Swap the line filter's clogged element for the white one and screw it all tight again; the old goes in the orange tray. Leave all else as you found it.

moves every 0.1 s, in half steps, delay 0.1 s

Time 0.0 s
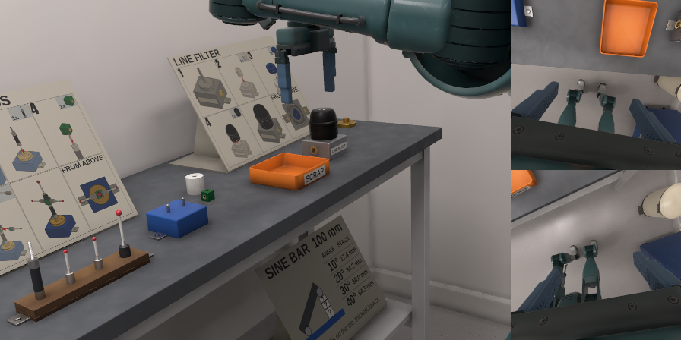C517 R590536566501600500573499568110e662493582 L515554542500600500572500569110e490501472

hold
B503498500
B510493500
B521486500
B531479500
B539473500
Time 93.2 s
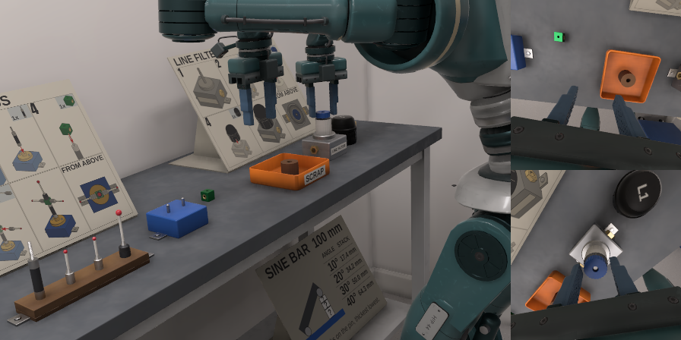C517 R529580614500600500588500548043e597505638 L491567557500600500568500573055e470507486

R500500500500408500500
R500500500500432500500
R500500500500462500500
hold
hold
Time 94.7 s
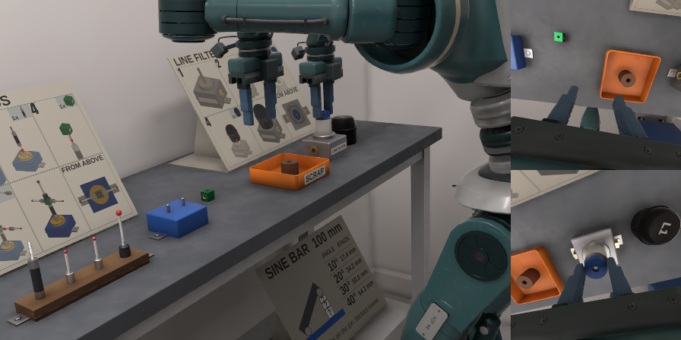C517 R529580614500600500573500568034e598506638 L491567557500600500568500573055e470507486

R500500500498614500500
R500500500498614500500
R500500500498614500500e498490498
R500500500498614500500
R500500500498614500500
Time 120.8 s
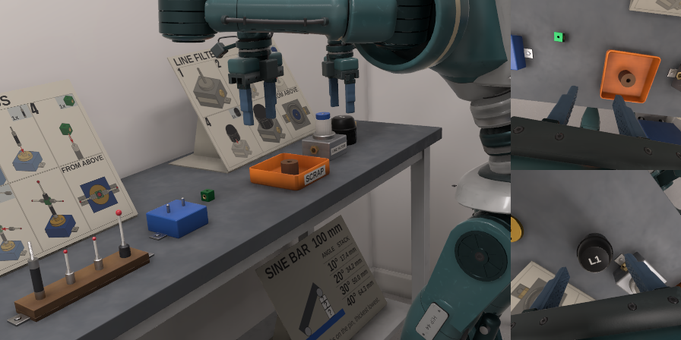C517 R544582639500600500529500404088e615505644 L491567557500600500568500573055e470507486

hold
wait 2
R500512500
R500524500
R500536500
R500540502
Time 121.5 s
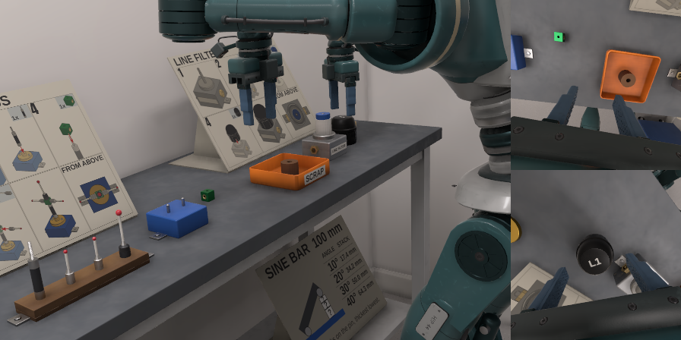C517 R544585639500600500528500404089e615506644 L491567557500600500568500573055e470507486

R500534502
R500524502
hold
hold
hold
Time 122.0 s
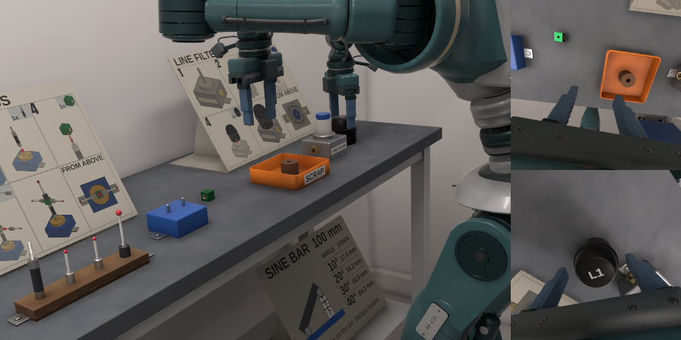C517 R544592640500600500528500404089e613510644 L491567557500600500568500573055e470507486

R500516500
R500532500
R500542500
R498540500e488514497
R500530500
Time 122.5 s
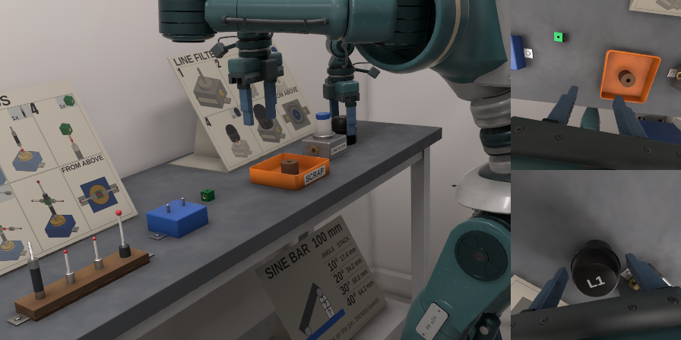C517 R544598640500600500528500404089e612513644 L491567557500600500568500573055e470507486

R500514500
hold
hold
R500500500502500500465
hold
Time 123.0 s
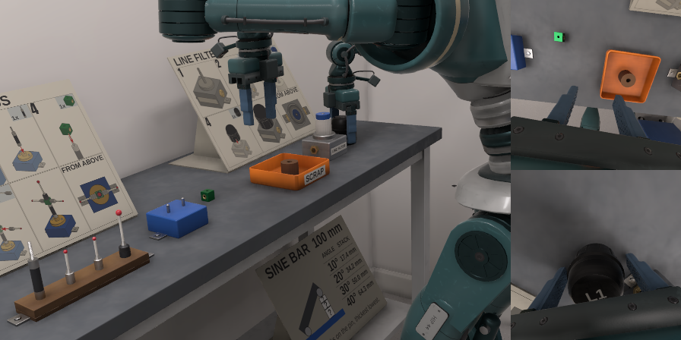C517 R544602640500600500528500404089e611514643 L491567557500600500568500573055e470507486

hold
hold
hold
hold
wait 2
R500480500
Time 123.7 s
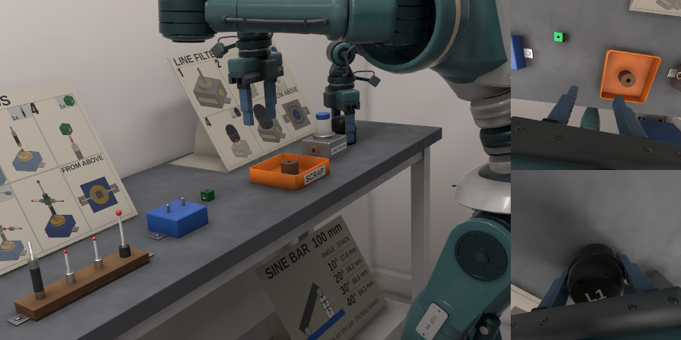C517 R544602640500600500528500404070e611514643 L491567557500600500568500573055e470507486

R500458500
R500438500500492500500
R500426500498480500500
R500408500500452500500
R497400493500422500500
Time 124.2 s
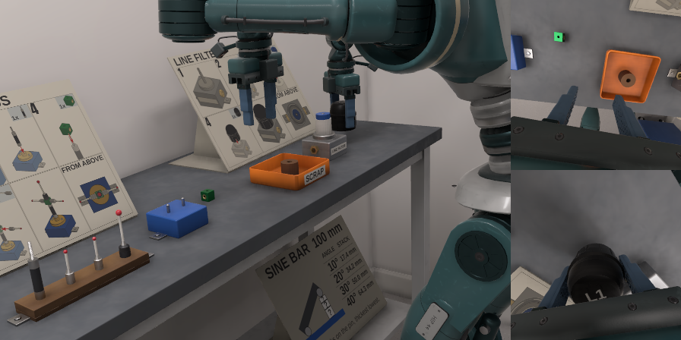C517 R544590640500600500535500406070e614508644 L491567557500600500568500573055e470507486

R485410474500400500500e497460493
R472430451500390498500e474470490
R457460427502392498500e452482485
R450486413500398500500e439494482
R451506411500402500500
